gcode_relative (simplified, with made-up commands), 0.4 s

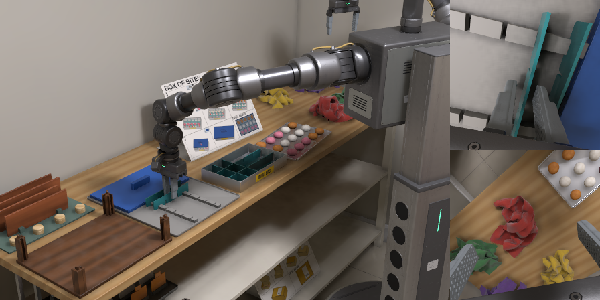R 569 -129 411, 0 0 -100, 0 100 0, 110. L 269 739 33, 0 0 -100, 90 43 0, 20. Camera -1438 1388 991, 82 -41 -41, -45 -89 -1

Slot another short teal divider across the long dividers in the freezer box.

T2 G91 G1 X0.1 Y0.2 Z-0.7 A0.0 B0.0 C0.0 S0.0
